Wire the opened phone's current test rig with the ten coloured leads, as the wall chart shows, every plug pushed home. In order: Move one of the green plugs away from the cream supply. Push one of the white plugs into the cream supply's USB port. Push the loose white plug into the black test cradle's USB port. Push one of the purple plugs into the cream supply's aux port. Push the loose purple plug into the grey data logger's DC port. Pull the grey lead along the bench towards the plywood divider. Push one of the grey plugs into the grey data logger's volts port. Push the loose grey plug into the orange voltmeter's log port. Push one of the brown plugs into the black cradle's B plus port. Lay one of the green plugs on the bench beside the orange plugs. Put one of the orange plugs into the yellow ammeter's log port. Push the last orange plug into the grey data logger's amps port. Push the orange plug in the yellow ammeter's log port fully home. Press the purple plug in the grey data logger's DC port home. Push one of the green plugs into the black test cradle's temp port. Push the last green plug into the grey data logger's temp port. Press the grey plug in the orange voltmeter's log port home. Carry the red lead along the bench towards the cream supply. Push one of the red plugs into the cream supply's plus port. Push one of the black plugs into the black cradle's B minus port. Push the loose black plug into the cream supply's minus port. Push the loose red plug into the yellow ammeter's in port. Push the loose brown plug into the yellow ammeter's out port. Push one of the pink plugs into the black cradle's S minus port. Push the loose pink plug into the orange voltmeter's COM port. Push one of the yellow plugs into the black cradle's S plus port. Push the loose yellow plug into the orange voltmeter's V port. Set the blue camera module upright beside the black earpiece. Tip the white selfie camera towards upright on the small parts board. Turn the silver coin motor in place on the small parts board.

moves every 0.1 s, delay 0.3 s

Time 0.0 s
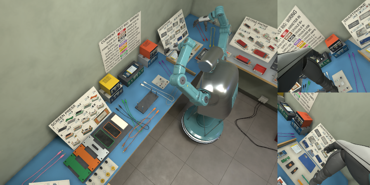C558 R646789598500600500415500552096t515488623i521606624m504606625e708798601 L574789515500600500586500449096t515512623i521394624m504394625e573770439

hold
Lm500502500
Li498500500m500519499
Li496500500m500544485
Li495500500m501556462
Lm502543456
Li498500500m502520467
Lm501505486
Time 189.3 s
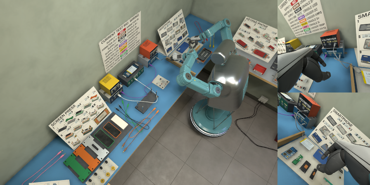C558 R636836588495600493420500560011t515528624i515565625m506544575e712803624 L588831539496593538599509488011t514472624i515434625m506457574e588787450

L511504488490526499500
L508504491493520499500e499506487
L505502495496512499500e500502492
hold
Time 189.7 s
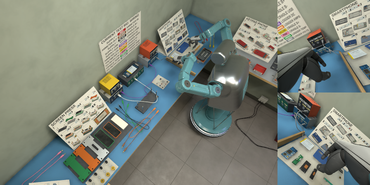C558 R636836588495600493420500560011t515528624i515565625m506544575e713803624 L593834532510597522586503448011t514472624i515434625m506456574e586792439

hold
hold
hold
L500500500 B500501500
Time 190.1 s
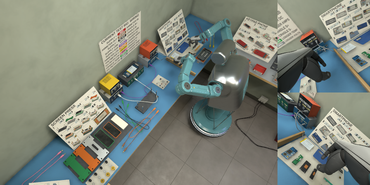C558 R636836588495600493420500560011t515528624i515565625m506544575e713803624 L595834531512598517580500439011t514472624i515434625m506456574e586792437

B500505500
R500500500 B500511499
B500516498
B500522498
B500527498
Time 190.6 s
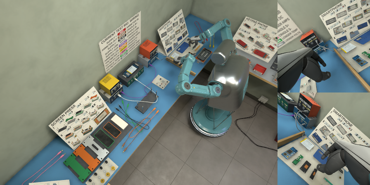C558 R636836587495600493420500560011t515528624i515565625m506544575e712803622 L594834530512598517580500440011t514472624i515434625m506456574e585792436

B501532497
B501537496
B501542496
B500546496
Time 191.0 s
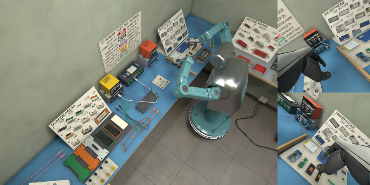C558 R631836579495600493421500561011t515528624i515565625m506544575e707803613 L589834522513598517579500439011t514472624i515434625m506456574e578792427

B500550495
B501554495
B501558495
B501561494
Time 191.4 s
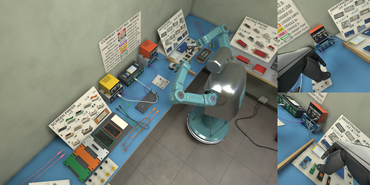C558 R621836561495600493421500562011t515528624i515565625m506544575e698803596 L578834505513598517578500438011t514472624i515434625m506456574e567792412

B501564494
B501567494
B501569493
B501571493
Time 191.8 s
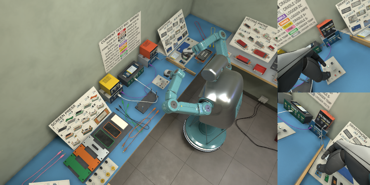C558 R610836543495600493422500563011t515528624i515565625m506544575e686803574 L566834488513598516577500437011t514472624i515434625m506456574e552792392

B501572493
B501573493
B501573493
B501573493
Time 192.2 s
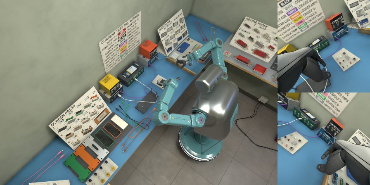C558 R595836520494600493424500565011t515528624i515565625m506544575e671803548 L550834465513598516576500435011t514472624i515434625m506456574e533792369

B501573494
B501573494
B501572493
B501570493
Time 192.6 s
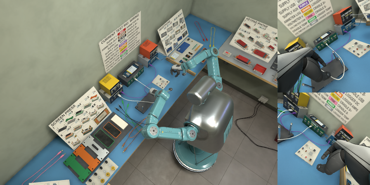C558 R576836492494600493425500566011t515528624i515565625m506544575e655803522 L530834439514598516575500433011t514472624i515434625m506456574e514792346

B501568494
B501565494
B501563494
B501560494
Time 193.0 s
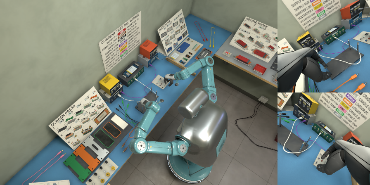C558 R562836471494600494426500568011t515528624i515565625m506544575e639803497 L515834419514598516573500432011t514472624i515434625m506456574e494792324

B501556495
B501552495
B500549495
B500545496
